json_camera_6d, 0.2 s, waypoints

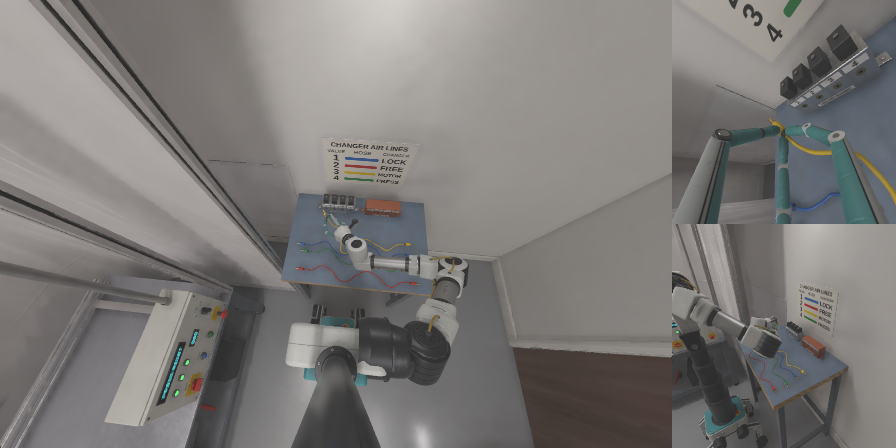R -42 -31 1149, -46 -48 75, 24 75 62, 9, tips 0 -14 199, 8 4 200, -8 4 200. Base. Camera 1149, 0 -45 -89
{"arm": {"position": [-0.042, -0.031, 1.149], "rotation": [0.858, -0.460, 0.228, 0.237, 0.748, 0.620], "gripper": 0.009, "thumb": [0.000, -0.014, 0.199], "index": [0.008, 0.004, 0.200], "middle": [-0.008, 0.004, 0.200]}, "base": [0.000, 0.000, 0.000]}

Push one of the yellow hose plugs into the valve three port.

{"arm": {"position": [-0.017, -0.030, 1.157], "rotation": [0.934, -0.320, 0.158, 0.177, 0.800, 0.573], "gripper": 0.000, "thumb": [0.000, -0.014, 0.199], "index": [-0.001, 0.002, 0.197], "middle": [0.000, 0.003, 0.197]}, "base": [0.000, 0.000, 0.000]}
